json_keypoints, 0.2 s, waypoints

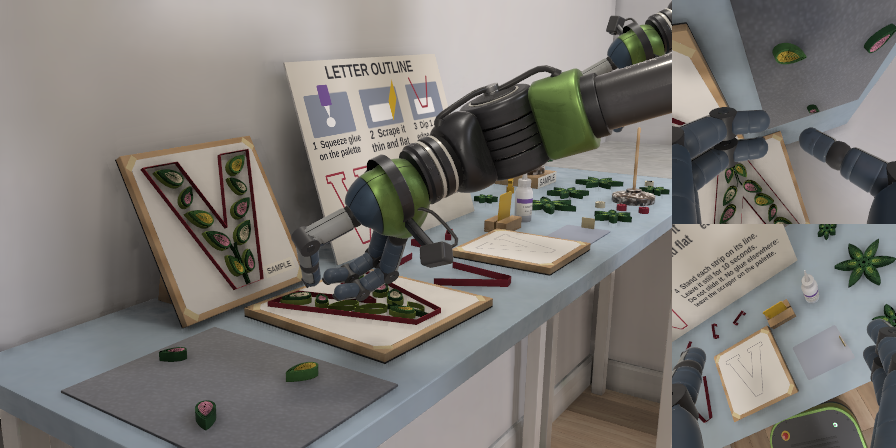R 446 -189 205, 63 5 -78, -22 -95 -24, 126, tips 0 -75 146, 12 74 147, -12 74 147. L 380 435 85, 52 34 -78, -3 93 38, 21, tips 0 20 130, 12 -19 131, -12 -19 131. Base. Camera -153 919 330, 70 -67 -24, -69 -72 -1
{"right": {"points": [370.0, -194.9, 298.2, 461.4, -119.4, 222.7, 429.7, -257.7, 187.6], "thumb": [0.0, -74.9, 145.6], "index": [11.5, 73.6, 146.7], "middle": [-11.5, 73.6, 146.7]}, "left": {"points": [318.2, 394.3, 179.3, 379.8, 454.0, 92.9, 381.1, 415.8, 77.3], "thumb": [0.0, 19.7, 129.5], "index": [11.5, -18.6, 131.1], "middle": [-11.5, -18.7, 131.2]}, "base": [0.0, 0.0, 0.000]}

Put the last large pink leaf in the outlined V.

{"right": {"points": [370.3, -194.8, 298.0, 461.7, -119.4, 222.6, 430.0, -257.6, 187.5]}, "left": {"points": [324.5, 440.8, 181.9, 378.3, 502.7, 91.9, 373.8, 466.5, 73.6], "thumb": [0.0, 19.3, 129.4], "middle": [-11.5, -18.8, 131.1]}, "base": [0.0, -0.1, 0.000]}
